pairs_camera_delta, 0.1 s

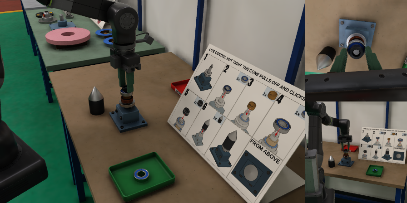R -87 -52 976, 0 86 51, 58 42 -70, 38. Base. Camera 595, 0 -86 -51

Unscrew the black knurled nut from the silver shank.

position x=+1 y=+0 z=+0 rotation rx=-0.2 ry=+24.0 rz=+14.4 | base forward=+0 left=+0 turn_left=+0.0
